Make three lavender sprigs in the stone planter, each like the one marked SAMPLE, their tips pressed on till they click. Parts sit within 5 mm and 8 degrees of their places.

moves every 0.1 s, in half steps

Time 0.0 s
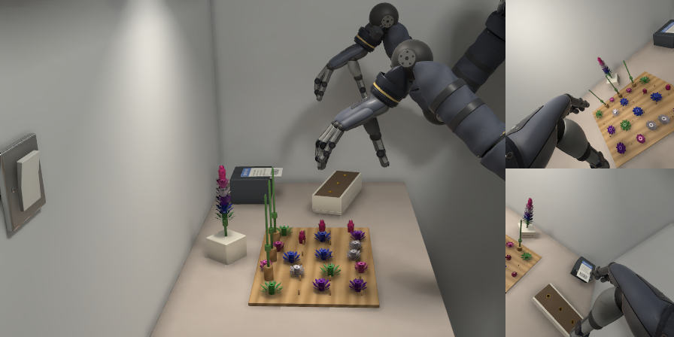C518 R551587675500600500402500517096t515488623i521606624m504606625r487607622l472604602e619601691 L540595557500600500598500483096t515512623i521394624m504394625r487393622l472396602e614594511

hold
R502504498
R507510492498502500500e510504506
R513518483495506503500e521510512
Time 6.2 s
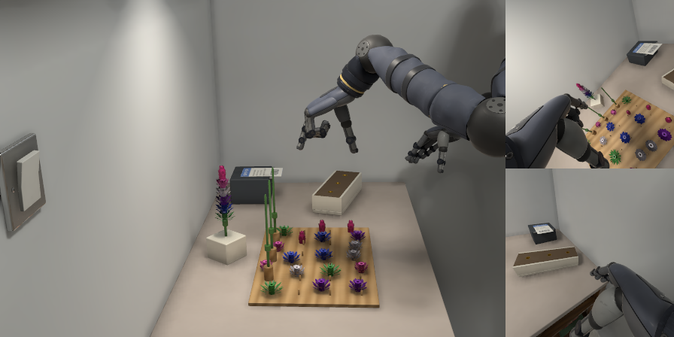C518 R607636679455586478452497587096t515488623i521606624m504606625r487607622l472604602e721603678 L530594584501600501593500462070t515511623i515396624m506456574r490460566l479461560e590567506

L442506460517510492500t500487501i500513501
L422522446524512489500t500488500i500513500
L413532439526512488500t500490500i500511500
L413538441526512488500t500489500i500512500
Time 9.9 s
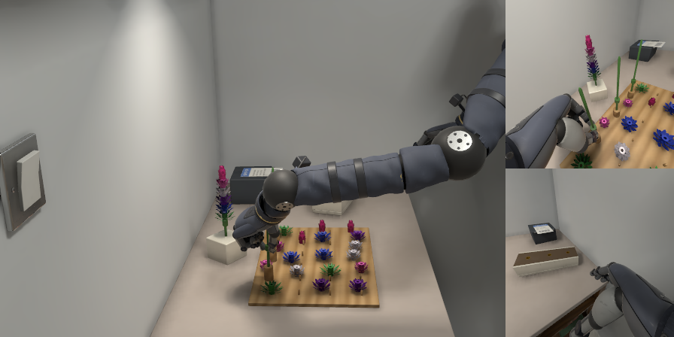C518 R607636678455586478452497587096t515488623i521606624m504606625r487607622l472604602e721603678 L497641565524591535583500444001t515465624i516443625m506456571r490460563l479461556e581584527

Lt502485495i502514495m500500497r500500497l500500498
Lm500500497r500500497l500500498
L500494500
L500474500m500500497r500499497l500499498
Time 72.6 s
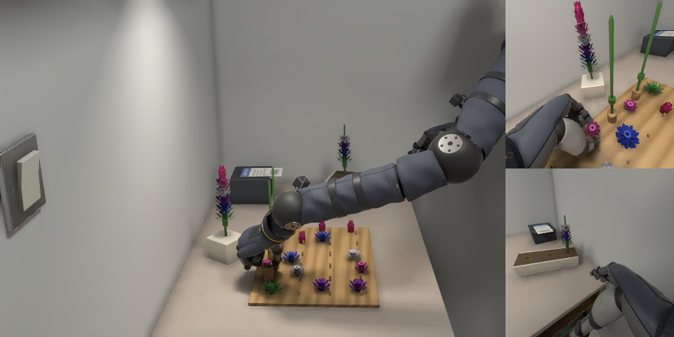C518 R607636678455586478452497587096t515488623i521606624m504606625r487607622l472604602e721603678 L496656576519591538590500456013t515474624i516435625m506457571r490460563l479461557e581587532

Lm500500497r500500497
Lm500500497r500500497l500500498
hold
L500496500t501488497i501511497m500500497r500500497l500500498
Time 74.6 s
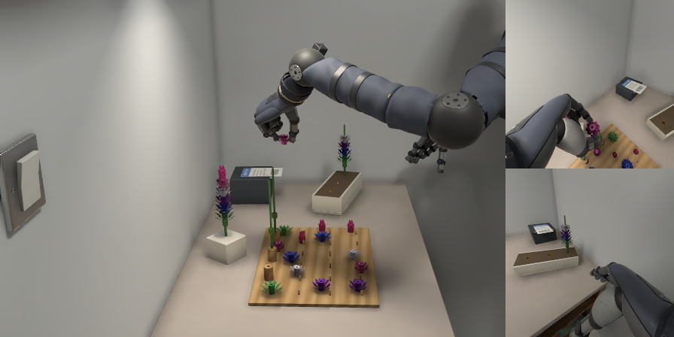C518 R607636678455586478452497587096t515488623i521606624m504606625r487607622l472604602e721603678 L509593602520591537588500452013t515473624i515435625m506455563r490457556l478458551e576567518

L547504600502506500500
L547506600500506500500
L549506600500506500500
L549506600500504500500
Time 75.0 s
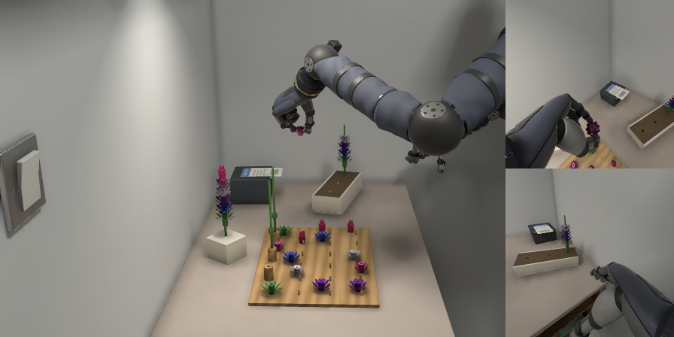C518 R607636678455586478452497587096t515488623i521606624m504606625r487607622l472604602e721603678 L521594627522591536585500448013t515473624i515435625m506455563r490457556l478458551e572573529

L546508598500504500500
L546508598500506500500
L549512600
L547512600500504500500
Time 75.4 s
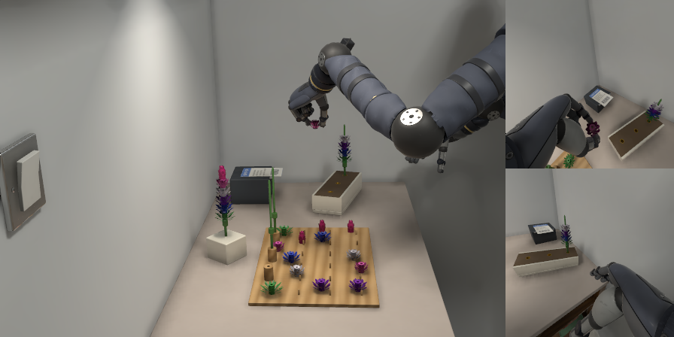C518 R607636678455586478452497587096t515488623i521606624m504606625r487607622l472604602e721603678 L531596649523591535584500445013t515473624i515435625m506455563r490457556l478458551e568578544

L546512598500506500500
L546512598500506500500
L548514598500504500500e495510581
L548516598500504500500
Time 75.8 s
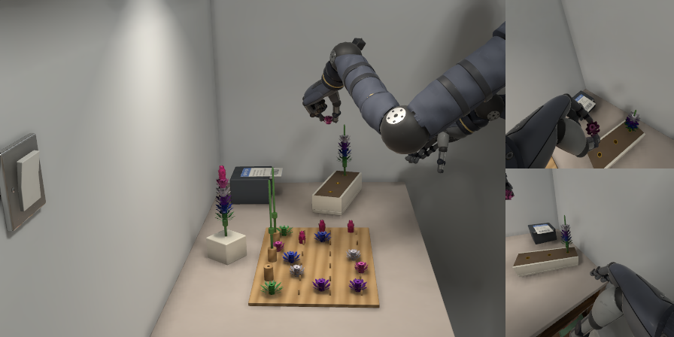C518 R607636678455586478452497587096t515488623i521606624m504606625r487607622l472604602e721603678 L542600671525591534581499442013t515473624i515435625m506455563r490457556l478458551e566582563

L546516598502504502500
L546514598502504502500
L545514592500504500500
L539514582500504500500
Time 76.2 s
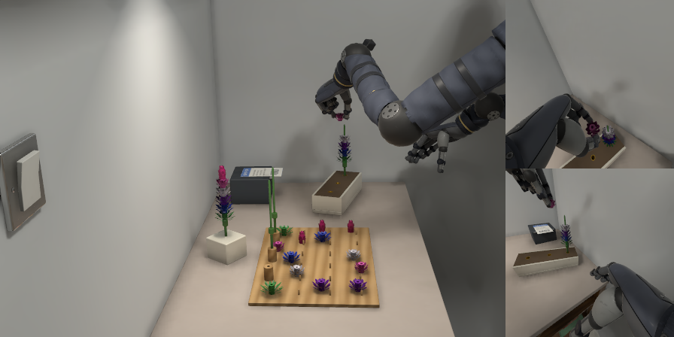C518 R607636679455586478452497587096t515488623i521606624m504606625r487607622l472604602e721603678 L552603692526591533579499439013t515473624i515435625m506455563r490457556l478458551e569583581

L527514556
L515514530500502502500
L506510509
L502502502
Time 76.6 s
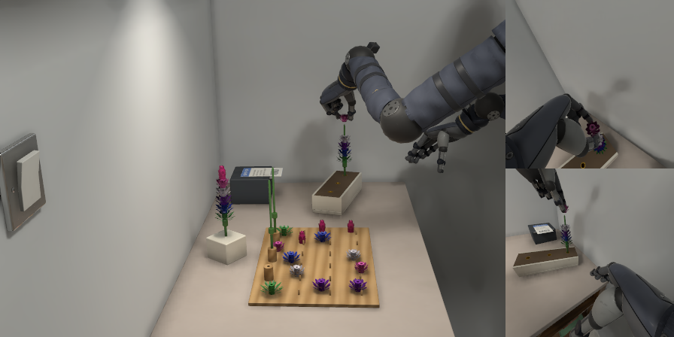C518 R607636678455586478452497587096t515488623i521606624m504606625r487607622l472604602e721603678 L555605698526591533579500438013t515473624i515435625m506455563r490457556l478458551e571584589

hold
hold
L500504500
L500508498
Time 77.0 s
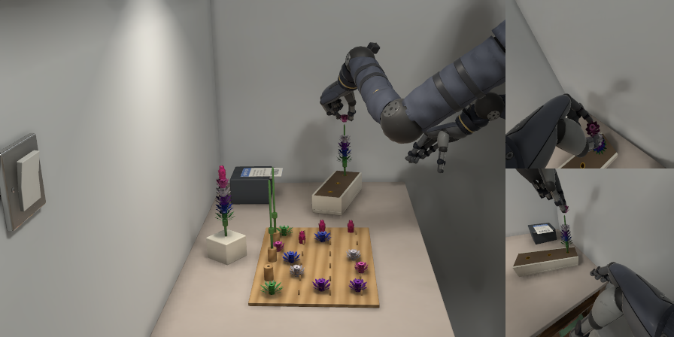C518 R607636679455586478452497587096t515488623i521606624m504606625r487607622l472604602e721603678 L555606698526591533579500438013t515473624i515435625m506455563r490457556l478458551e571584589

L500516498
L500522500
L502524500e501504496
L502524502t500488497
